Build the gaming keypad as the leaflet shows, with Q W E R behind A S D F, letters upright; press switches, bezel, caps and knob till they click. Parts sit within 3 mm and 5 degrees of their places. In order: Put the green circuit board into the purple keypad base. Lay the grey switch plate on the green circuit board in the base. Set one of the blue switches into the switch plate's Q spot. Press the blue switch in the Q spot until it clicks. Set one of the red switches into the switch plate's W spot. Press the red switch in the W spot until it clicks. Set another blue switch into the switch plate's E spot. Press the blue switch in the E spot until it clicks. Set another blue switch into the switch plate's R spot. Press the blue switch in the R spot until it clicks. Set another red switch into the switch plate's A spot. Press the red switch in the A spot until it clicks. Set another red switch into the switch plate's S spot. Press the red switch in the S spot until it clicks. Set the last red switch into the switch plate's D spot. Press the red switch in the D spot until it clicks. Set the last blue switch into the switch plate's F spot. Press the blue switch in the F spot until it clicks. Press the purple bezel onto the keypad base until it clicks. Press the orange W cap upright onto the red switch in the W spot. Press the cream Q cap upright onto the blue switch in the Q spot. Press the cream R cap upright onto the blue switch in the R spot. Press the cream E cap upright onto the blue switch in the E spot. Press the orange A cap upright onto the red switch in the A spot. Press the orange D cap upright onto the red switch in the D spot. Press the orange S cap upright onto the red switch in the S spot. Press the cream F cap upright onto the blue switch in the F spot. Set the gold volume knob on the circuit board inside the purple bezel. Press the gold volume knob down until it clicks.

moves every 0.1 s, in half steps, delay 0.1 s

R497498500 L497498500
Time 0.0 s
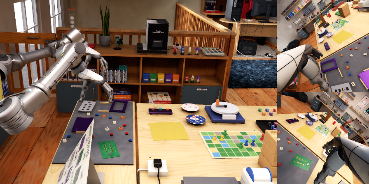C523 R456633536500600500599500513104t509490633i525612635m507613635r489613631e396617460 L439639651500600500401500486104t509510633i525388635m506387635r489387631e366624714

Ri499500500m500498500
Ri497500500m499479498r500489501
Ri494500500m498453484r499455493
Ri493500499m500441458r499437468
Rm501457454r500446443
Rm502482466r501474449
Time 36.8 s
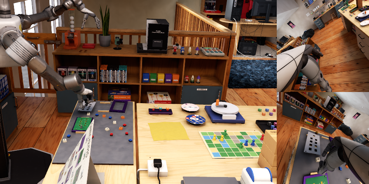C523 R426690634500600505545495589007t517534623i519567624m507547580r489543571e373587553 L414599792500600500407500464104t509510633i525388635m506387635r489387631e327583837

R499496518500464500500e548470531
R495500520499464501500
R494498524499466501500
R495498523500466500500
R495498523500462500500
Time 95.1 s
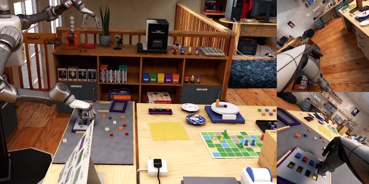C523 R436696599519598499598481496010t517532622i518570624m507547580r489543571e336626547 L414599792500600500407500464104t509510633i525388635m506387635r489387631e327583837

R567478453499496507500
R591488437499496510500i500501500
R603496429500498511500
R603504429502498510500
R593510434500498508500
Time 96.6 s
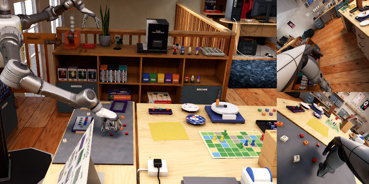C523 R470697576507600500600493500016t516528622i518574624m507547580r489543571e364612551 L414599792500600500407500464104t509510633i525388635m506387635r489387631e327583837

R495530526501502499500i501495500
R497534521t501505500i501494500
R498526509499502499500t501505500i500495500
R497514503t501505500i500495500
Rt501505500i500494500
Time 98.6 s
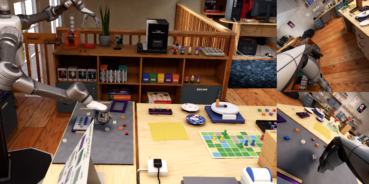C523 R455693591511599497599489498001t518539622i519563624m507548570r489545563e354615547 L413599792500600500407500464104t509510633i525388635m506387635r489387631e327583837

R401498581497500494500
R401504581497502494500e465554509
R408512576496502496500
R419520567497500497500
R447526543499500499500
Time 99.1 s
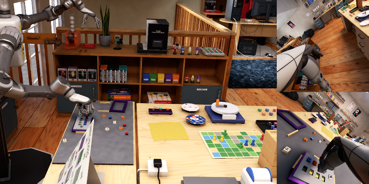C523 R431693612516598493599483497001t518539622i519562623m507548569r489546561e343627548 L413598792500600500407500464104t509510633i525388635m506387635r489387631e327583837

R473526521
R490518507
hold
hold
hold
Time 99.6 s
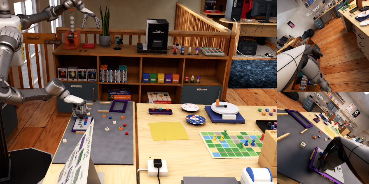C523 R423698618517598492598483497001t518539622i519562623m507548569r489546561e339636551 L414599792500600500407500464104t509510633i525388635m506387635r489387631e327583837

R497500500
R500502500
R500506500
R499506501
R494504503499500499500
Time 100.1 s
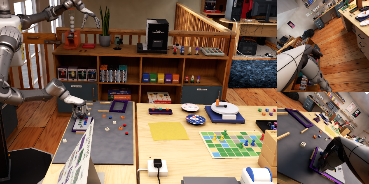C523 R424699618517598492599483497001t518539622i519562623m507548569r489546561e339636551 L413599792500600500407500464104t509510633i525388635m506387635r489387631e327583837

R492500506500500500500
R493502505505500507500
R499502499512500514500e517474491
R504504496518500519500
R505504494519500520500
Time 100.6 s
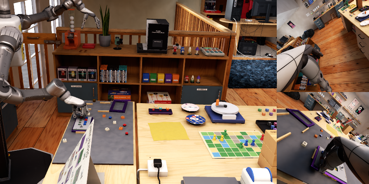C523 R423700618510599498599489496000t518539622i519563623m507548569r489546561e340635551 L414599792500600500407500464104t509510633i525388635m506387635r489387631e327583837

R501502496512500514500
Rt501509497i501493498m500501499r500501499
hold
hold
R499498499
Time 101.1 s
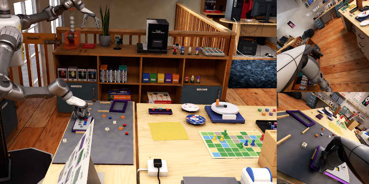C523 R423700618503600505600497496001t518538622i519562624m507549568r489547560e343629549 L413599792500600500407500464104t509510633i525388635m506387635r489387631e327583837

R499492499499500499500
R497490500485500484500
R494488500473500473500e487546518
R494490503479500478500e492536514
hold
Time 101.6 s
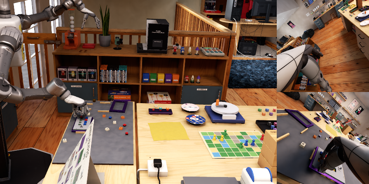C523 R424699617513599496599487497001t518539622i519562624m507549568r489547560e340633550 L414599792500600500407500464104t509510633i525388635m506387635r489387631e327583837

hold
hold
hold
R497500500
R496504499499502499500
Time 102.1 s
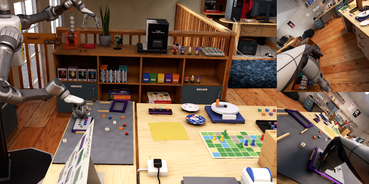C523 R424698618517598492599483497001t518539622i519562624m507549568r489547560e340635551 L414599792500600500407500464104t509510633i525388635m506387635r489387631e327583837

R499506499
R497506500
R494504503
R492502506501500501500
R493504505506500508500
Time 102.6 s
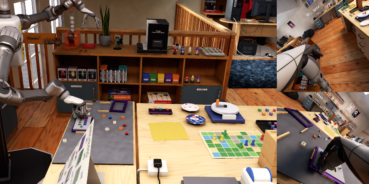C523 R423699618517598491598482496001t518539622i519563624m507549568r489547560e339637552 L413599792500600500407500464104t509510633i525388635m506387635r489387631e327583837

R497506500512500514500
R503504494516498518500
R504504493519498520500
R503502494512500514500
hold
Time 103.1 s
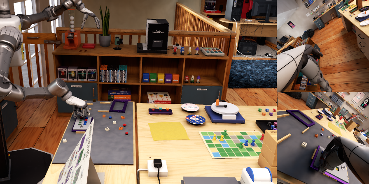C523 R423700618504600504600496496001t518538623i519562624m507549568r489547560e342630549 L413598792500600500407500464104t509510633i525388635m506387635r489387631e327583837

R500504497501502501500
hold
hold
R497498497
R497494497496500499500
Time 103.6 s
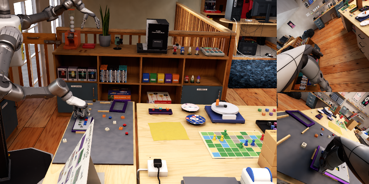C523 R423700618503600505600497495001t518538623i519562624m507549568r489547560e342629549 L413599792500600500407500464104t509510633i525388635m506387635r489387631e327583837

R497490500484500485500e499520507
R496488502473500473500
R494490503479500478500
hold
hold
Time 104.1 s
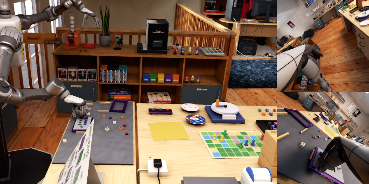C523 R423698617516598492599483497001t518539623i519562624m507549568r489547560e340635551 L413598792500600500407500464104t509510633i525388635m506387635r489387631e327583837

hold
R500498500
hold
R500496500
hold
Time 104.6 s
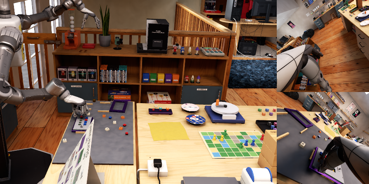C523 R424698617516598491599483497001t518539623i519562624m507549568r489547560e340635551 L413599792500600500407500464104t509510633i525388635m506387635r489387631e327583837

hold
hold
R497502500
R494506500501498499500
R494506500
R494504500
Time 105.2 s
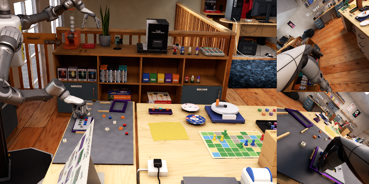C523 R423699617517598492598483497001t518539623i519562624m507549568r489547560e340636551 L414599792500600500407500464104t509510633i525388635m506387635r489387631e327583837

R494504503
R493502505501500501500t500509496
R494504503506500505500
R497506500512500514500
R501504496518500519500
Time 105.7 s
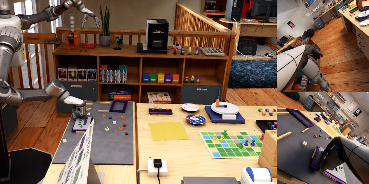C523 R423700618514599495599485497001t518539622i519563624m507549568r489547560e339636551 L414599792500600500407500464104t509510633i525388635m506387635r489387631e327583837

R504504496519500520500
R501504496512500514500
R500504497
hold
hold
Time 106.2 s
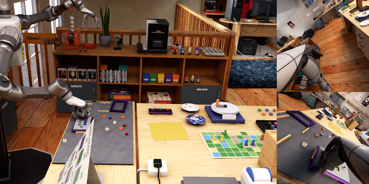C523 R423700618504600505600497496001t518538622i519562624m507549568r489547560e342629549 L413599792500600500407500464104t509510633i525388635m506387635r489387631e327583837

Rt501507497i501496498
Rt500502499i500499499
Rt500499500i500501500
hold
Rt500499500i500502500
Rt500499500
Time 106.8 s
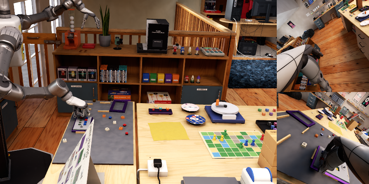C523 R423700618504600505600497496003t517537622i519562623m507549568r489547560e342629549 L413599792500600500407500464104t509510633i525388635m506387635r489387631e327583837

Rt499497500i499505501
Rt499495500i499507501
Rt500497500i499508502
Ri499508502
Ri499507502
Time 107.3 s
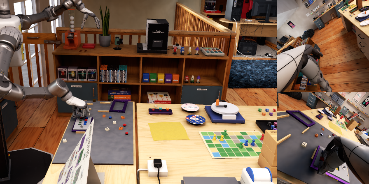C523 R423700618504600505600497496008t517532622i519565622m507549568r489547560e342629549 L413599792500600500407500464104t509510633i525388635m506387635r489387631e327583837

R499498499i498507502
R500490500i498508502
R504482498498500496500e507490498
R508478500497500489500e501498501
R514482502492502479500i500499500m500499502r500499502
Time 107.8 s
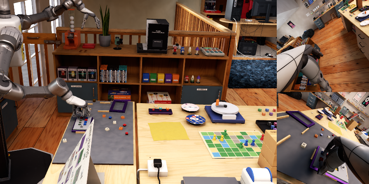C523 R424699618504600505600496496012t517532622i518572624m507549568r489547560e342627548 L414599792500600500407500464104t509510633i525388635m506387635r489387631e327583837

R519492503489502474500i500496499m500498507r500498506
R513504504494500480500i501496499m500498508r500497507
R503512503m500499508r500498507
R499518501i500499500m500500506r500499505
R499524499
